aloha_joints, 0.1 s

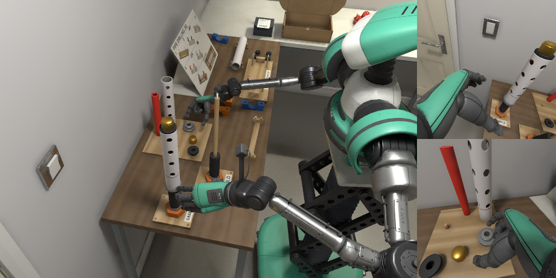R joints 12 41 -16 91 35 -39 63, 568 -299 78, 33 52 -78, 84 -55 -1, 49, tips 15 3 124, 15 90 125, 6 43 74, -10 41 66, -22 39 59. L joints 5 77 5 119 77 -47 65, 498 276 343, 23 -68 -70, -94 -34 1, 96, tips 15 12 123, 21 -106 124, 4 -106 125, -13 -107 122, -28 -104 102. Torso joints 343. Base. Camera 444 871 1114, 4 -71 -70, -100 -7 1
[0.079, 1.341, 0.084, 2.078, 1.352, -0.822, 1.138, 1.00, 0.015, 0.012, 0.123, 0.021, -0.106, 0.124, 0.004, -0.106, 0.125, -0.013, -0.107, 0.122, -0.028, -0.104, 0.102, 0.201, 0.722, -0.285, 1.589, 0.602, -0.675, 1.101, 0.51, 0.015, 0.003, 0.124, 0.015, 0.090, 0.125, 0.006, 0.043, 0.074, -0.010, 0.041, 0.066, -0.022, 0.039, 0.059, 0.343, 0.000, 0.000, 0.000]

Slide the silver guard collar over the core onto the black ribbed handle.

[0.074, 1.341, 0.089, 2.078, 1.353, -0.823, 1.136, 1.00, 0.015, 0.012, 0.123, 0.021, -0.106, 0.124, 0.004, -0.106, 0.125, -0.013, -0.107, 0.122, -0.028, -0.104, 0.102, 0.246, 0.692, -0.273, 1.519, 0.487, -0.733, 1.144, 0.51, 0.015, 0.004, 0.124, 0.015, 0.090, 0.125, 0.006, 0.043, 0.074, -0.010, 0.041, 0.066, -0.021, 0.039, 0.059, 0.343, 0.000, 0.000, 0.000]
